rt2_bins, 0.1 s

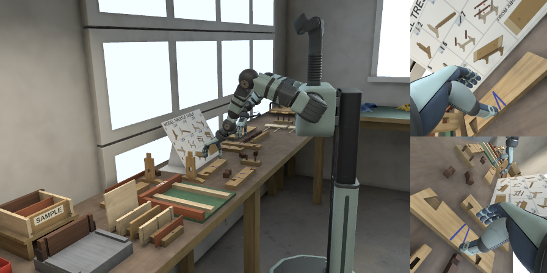R 445 -440 75, 0 0 -100, 33 94 0, 64, tips 13 1 104, 18 77 105, 3 78 105, -10 78 102. L 545 2 80, 1 0 -100, -97 22 -1, 64, tips 13 -1 105, 18 -77 105, 3 -78 105, -10 -78 102. Base. Camera 179 1712 642, 22 -94 -25, -97 -22 -4

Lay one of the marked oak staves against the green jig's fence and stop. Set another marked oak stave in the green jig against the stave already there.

0 128 128 128 128 128 128 52 128 128 128 128 128 128 128 128 128 128 128 128 128 128 128 128 128 128 53 128 128 128 128 128 128 128 128 128 128 128 128 128 128 128
